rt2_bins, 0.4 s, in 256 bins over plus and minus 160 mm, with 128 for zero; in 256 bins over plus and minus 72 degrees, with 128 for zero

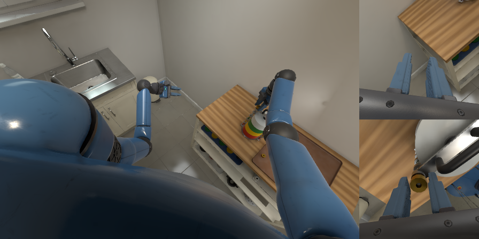R 719 -228 1114, 0 0 -100, -86 -50 0, 31. L 603 265 1139, 60 -63 -50, -78 -32 -53, 26. Base. Camera 92 27 1754, 46 21 -86, 41 -91 0

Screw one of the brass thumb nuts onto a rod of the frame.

0 128 128 128 128 128 202 255 128 128 128 128 128 128 185 128 128 128
